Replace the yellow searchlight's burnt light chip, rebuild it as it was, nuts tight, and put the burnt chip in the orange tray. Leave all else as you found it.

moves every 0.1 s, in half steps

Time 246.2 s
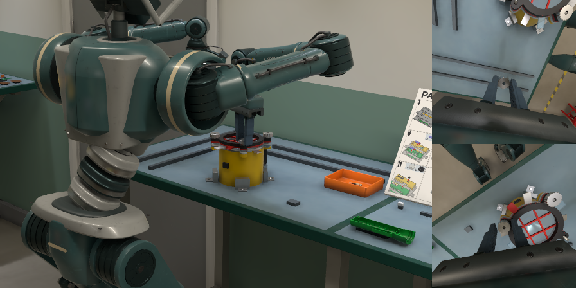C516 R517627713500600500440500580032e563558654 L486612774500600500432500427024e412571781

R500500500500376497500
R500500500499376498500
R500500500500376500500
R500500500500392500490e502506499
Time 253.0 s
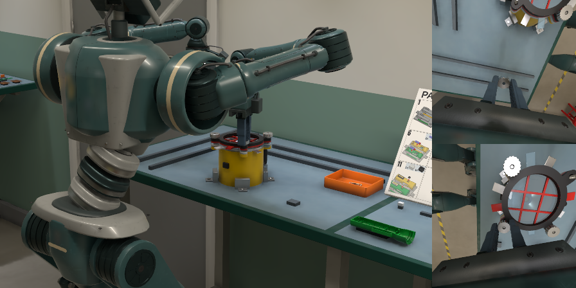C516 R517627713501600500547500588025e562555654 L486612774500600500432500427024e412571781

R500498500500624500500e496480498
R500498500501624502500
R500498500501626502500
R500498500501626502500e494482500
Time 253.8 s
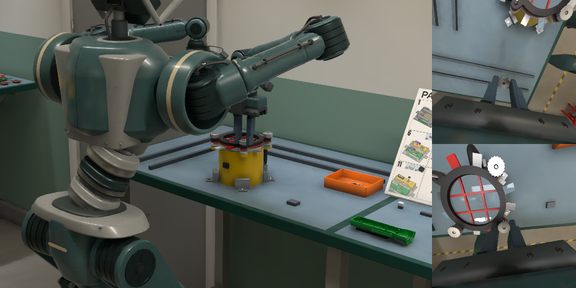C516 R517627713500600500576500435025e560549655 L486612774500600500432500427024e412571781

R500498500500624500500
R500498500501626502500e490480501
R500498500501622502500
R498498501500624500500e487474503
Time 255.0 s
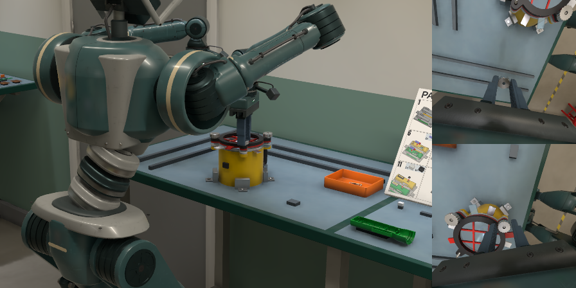C516 R517627713500600500475500403032e557542655 L486612774500600500432500427024e412571781

R500502500500380500500e509518498
R502502499500378500500
R500500500502376499500
R500500500502376499500
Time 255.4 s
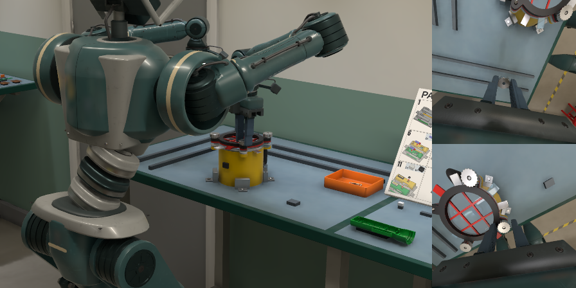C516 R517627713500600500559500420032e559547655 L486612774500600500432500427024e412571781

R500500500499376498500
R500500500499374498500e506514500
R500500500500376500500
R500500500500376500500
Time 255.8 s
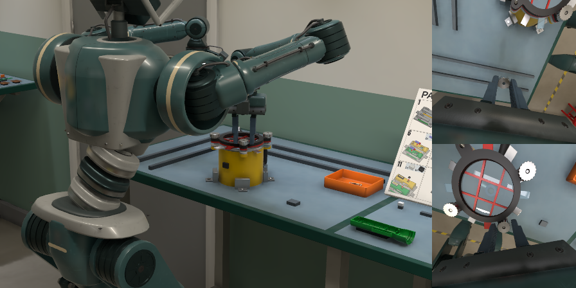C516 R517627713500600499599500486032e561551655 L486612774500600500432500427024e412571781

R500500500502376499500e506514498 L500500500
R500500500502376499500
R500500500500376500500
R502502499500376500500e504514499
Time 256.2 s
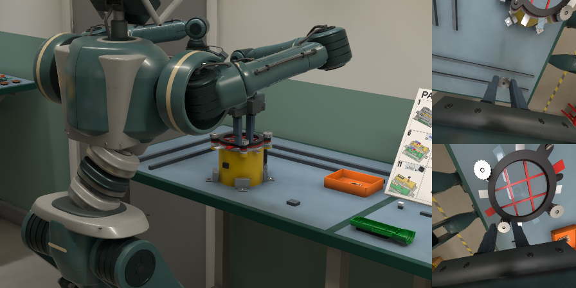C516 R517627713500600500565500576032e562554654 L486612774500600500432500427024e412571781

R502502499500376500500
R500500500500376500500
R498500501499376498500
R500500500499376498500e501508502
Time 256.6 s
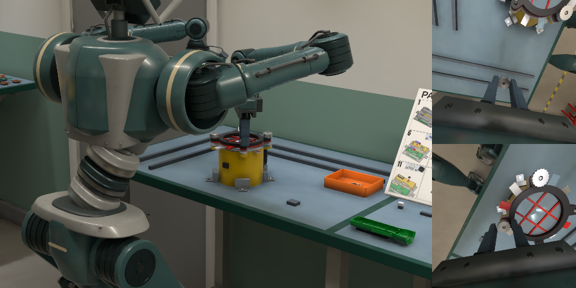C516 R517627713500600500492500600032e563557654 L486612774500600500432500427024e412571781

R500500500500376500500
R500500500500376500500
R500500500500378500500e503506497
R500500500500376500500
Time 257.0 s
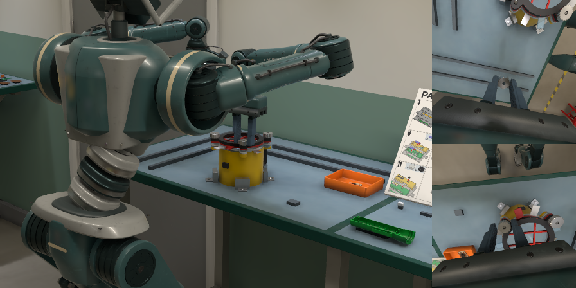C516 R517627713500600500411500546032e563559654 L486612774500600500432500427024e412571781

R500500500500376500500
R500500500500392500468
R500500500502474499500
R500500500502566499500e499488498
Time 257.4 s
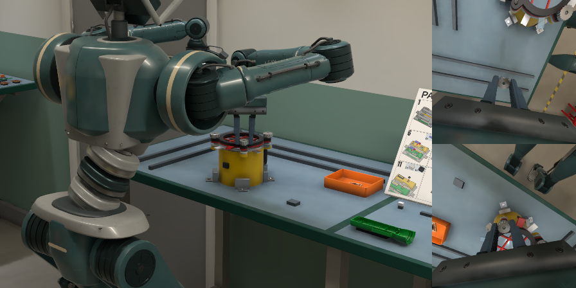C516 R517627713500600500400500497025e564561654 L486612774500600500432500427024e412571781

R500500500500614500500
R500500500498624501500
R500500500498624501500e495488504
R500500500500626500500
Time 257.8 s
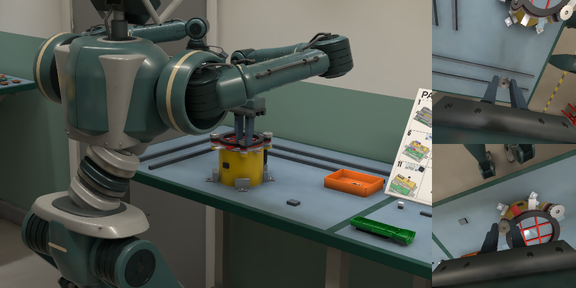C516 R517627713500600500441500581024e563559654 L486612774500600500432500427024e412571781

R500500500500626500500
R500500500500624500500e497486500
R500500500501624502500
R500500500501624502500
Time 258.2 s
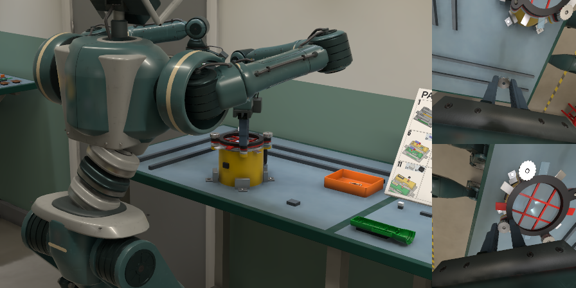C516 R517627713500600500526500596024e562556654 L486612774500600500432500427024e412571781

R500498500501624502500e496484498
R500498500500624500500
R500498500500626500500
R500498500501626502500e494484500
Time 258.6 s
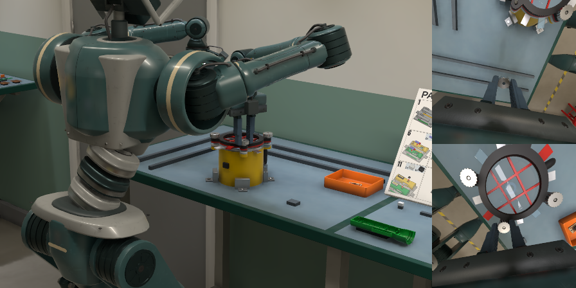C516 R517627713500600500587500550024e562553655 L486612774500600500432500427024e412571781

R500498500501626502500
R500498500500624500500
R500498500500624500500e494480500
R500498500501624502500
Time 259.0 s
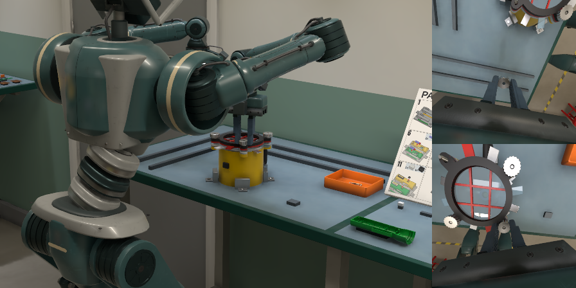C516 R517627713501600500593499463024e560550655 L486612774500600500432500427024e412571781

R500498500500624503500
R500498500501624502500e492480499
R500498500501626502500
R499498498501624502500
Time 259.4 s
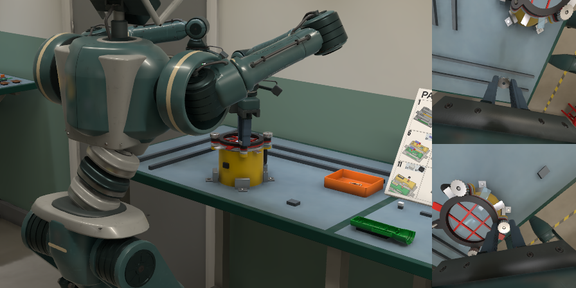C516 R517627713500600500518500402024e558546655 L486612774500600500432500427024e412571781

R498498501501624502500e488476502
R500498500500616500500
R500498500500576500500
R500500500500496500500 L500500500
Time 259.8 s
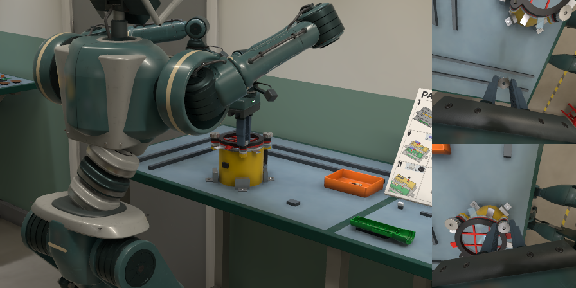C516 R517627713500600500457500410024e556542656 L486612774500600500432500427024e412571781

hold
hold
hold
hold
R500500500500496500510
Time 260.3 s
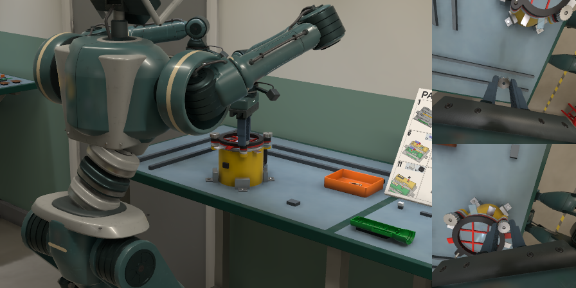C516 R517627713500600500467500406024e557543655 L486612774500600500432500427024e412571781

R500500500500498500508
hold
hold
hold
R500496500
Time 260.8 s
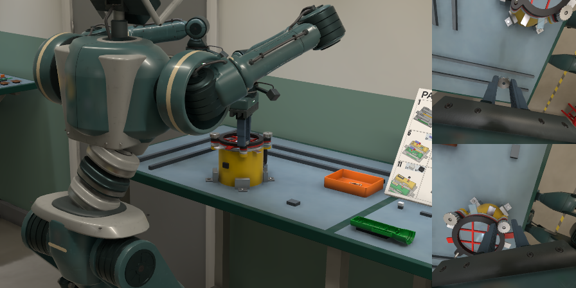C516 R517627713500600500468500405032e557543655 L486612774500600500432500427024e412571781

R500488500
R500476500
R500466500
R502460499
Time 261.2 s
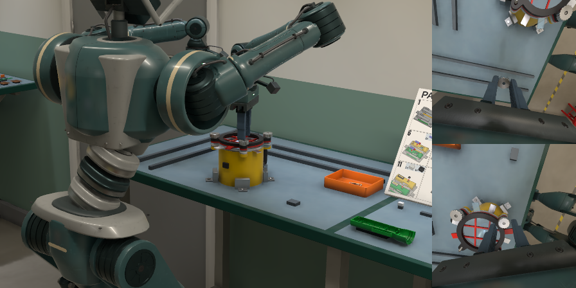C516 R517623713500600500468500405032e557541654 L486612774500600500432500427024e412571781

R506454495500500500538
R526458478 L514500488
R552466454 L534500472500498500500
R572474437e522506401 L560502450500496500500
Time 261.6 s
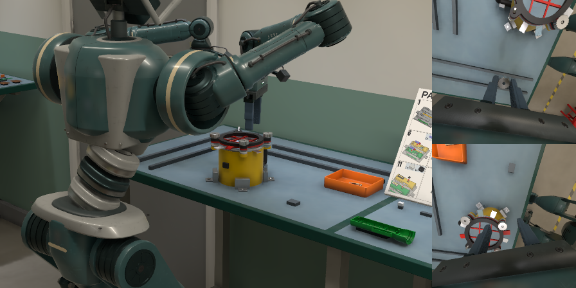C516 R522614708500600500468500405055e559540644 L489612771500600499432500427024e416571780

R582480429 L581504435500494500500
R582482429 L589504426502494499500
R578484432 L589504425502494499500
R566486445 L574502438502494499500e580488464
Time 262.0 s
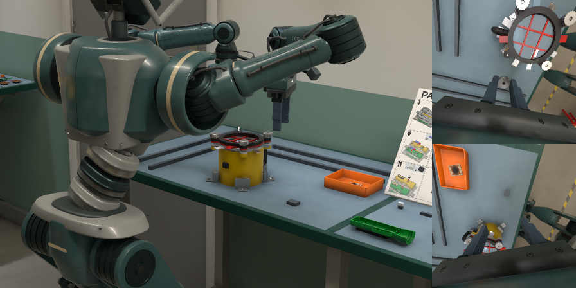C516 R541610692499600500468500405070e562545622 L509613755500600500436500423024e435571775

R549490459 L555502457
R528494477 L530500477499498498500
R512498493 L511500491
R503500500 L502500499
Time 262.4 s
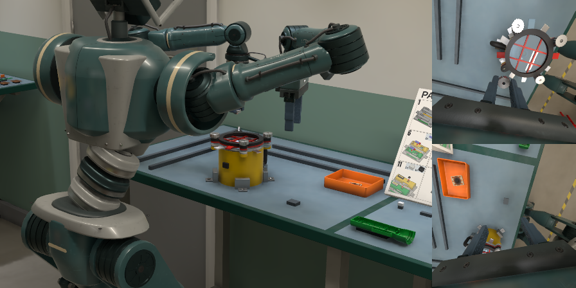C516 R546608688500600500468500405070e562549614 L514613750500600500437500422024e442570770

R500500500
hold
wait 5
R501502502
hold
